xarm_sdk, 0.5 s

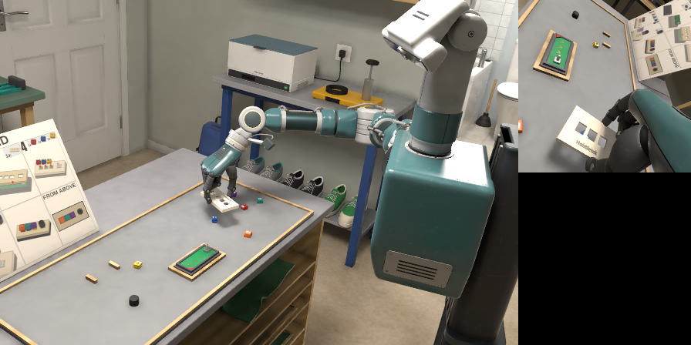R 532 -292 79, -1 -1 -100, 58 82 -1, 32, tips 15 12 125, 15 75 125, 6 44 66, -10 41 59, -21 40 53. Base. Camera 90 878 762, 25 -87 -43, -95 -31 8
arm.set_servo_cartesian([532.3, -292.1, 78.6, -179.4, -0.1, 144.7])
arm.set_gripper_position(284)
arm.move_thumb(15.2, 12.1, 124.5)
arm.move_index(15.2, 74.5, 125.3)
arm.move_middle(6.5, 43.8, 65.9)
arm.move_ring(-9.7, 41.1, 58.7)
arm.move_little(-21.5, 40.2, 53.0)
base.move(0.0, 0.0, 0.0)

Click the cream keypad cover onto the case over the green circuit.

arm.set_servo_cartesian([514.9, -188.9, 78.2, -179.7, -0.1, 109.8])
arm.set_gripper_position(156)
arm.move_thumb(15.1, 19.6, 124.3)
arm.move_index(15.9, 67.9, 124.4)
arm.move_middle(6.5, 43.8, 66.6)
arm.move_ring(-9.7, 41.3, 58.6)
arm.move_little(-21.2, 40.2, 52.9)
base.move(0.0, -0.1, 0.0)
